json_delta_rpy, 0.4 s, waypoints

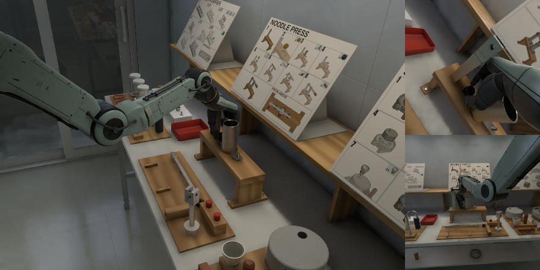R 746 310 143, 4 -9 -99, 92 40 0, 19, tips 19 30 148, 20 83 150, 8 52 89, -14 48 79. Camera 280 -692 746, 32 81 -49, 94 -35 2

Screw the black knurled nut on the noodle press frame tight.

{"arm": {"position": {"x": -0.7, "y": -0.8, "z": -1.0}, "rotation": {"roll": 3.6, "pitch": 1.8, "yaw": 15.2}, "thumb": {"thumb_x": -0.1, "thumb_y": 0.1, "thumb_z": 0.0}, "index": {"index_x": 0.2, "index_y": -0.9, "index_z": -0.4}, "middle": {"middle_x": -0.3, "middle_y": 0.5, "middle_z": -0.2}, "ring": {"ring_x": 0.0, "ring_y": 0.0, "ring_z": 0.1}}}
